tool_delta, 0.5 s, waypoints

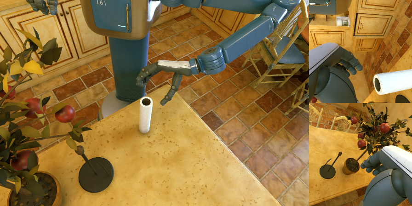R -253 352 604, 0 100 0, -15 0 -99, 136, tips 21 -15 175, 30 148 177, 6 149 178, -18 150 173, -40 147 146. L 50 706 505, -53 66 -53, 73 4 -68, 100, tips 22 -6 177, 30 -127 178, 6 -127 178, -18 -128 173, -39 -131 154. Camera 1043, 7 84 54, 100 -8 0

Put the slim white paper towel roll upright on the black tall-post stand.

R500499500500500500500 L518494509505499510501t500500500i500500500m500500500r500500500l499499500
